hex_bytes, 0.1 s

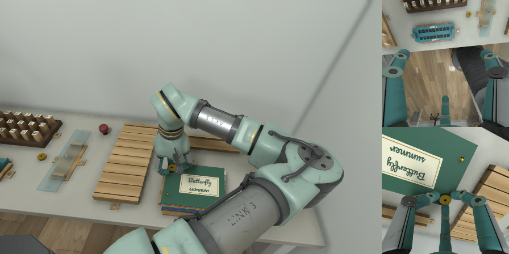R -27 529 357, 0 100 1, -96 0 26, 26, tips 0 -21 146, 19 10 147, -18 10 147. L -608 267 290, 0 100 0, 95 0 33, 142, tips 0 82 147, 71 -41 147, -71 -41 147. Base. Camera 595, 4 71 70, 100 -5 0

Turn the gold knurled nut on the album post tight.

8097FE7F87FF803565C5B800800800800800800800800800800800800800800800000800800800800800800800800800800800800
